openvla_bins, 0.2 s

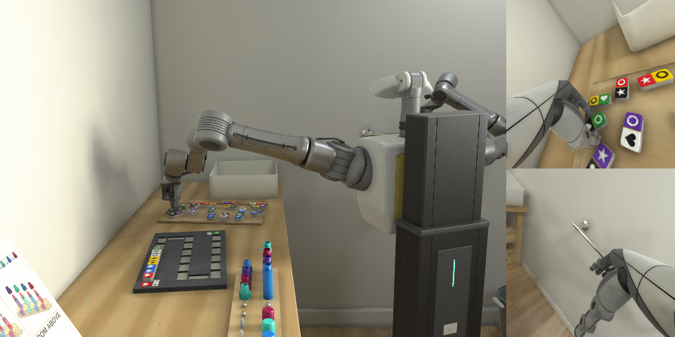R 740 -161 2107, 2 98 20, -30 -18 93, 104, tips 9 -10 133, 25 112 135, 7 113 135, -11 113 131. L -302 151 1881, 2 98 20, 41 17 -90, 20, tips 14 -25 135, 16 -76 136, 7 -47 80, -11 -44 71. Base. Camera 1349, -2 -98 -20

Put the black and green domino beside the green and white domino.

128 128 128 128 128 128 255 128 128 128 128 128 128 128 128 128 128 128 128 128 129 128 128 128 128 49 128 128 128 128 128 128 128 128 128 128 128 128 128 128 128
